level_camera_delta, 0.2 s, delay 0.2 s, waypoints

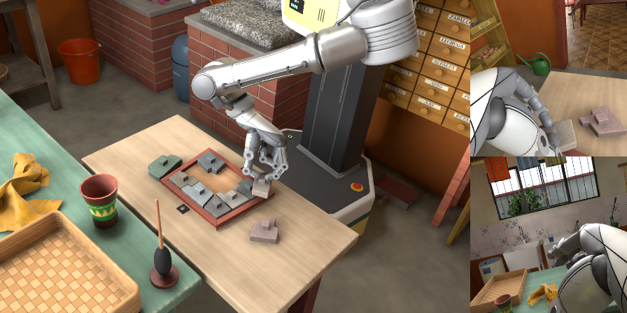R -139 356 1104, 10 52 -85, -86 -39 -33, 104, tips 9 -10 133, 25 112 135, 7 113 135, -11 113 131. L 83 615 690, -7 90 -43, -99 -1 15, 1, tips 18 -39 123, 20 -64 124, 7 -48 68, -11 -46 60. Camera 1365, 3 63 78, 100 -4 0

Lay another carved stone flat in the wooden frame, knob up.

R500500500500500500500 L478499522500464500499t502486494i502514493m500501501r500501501
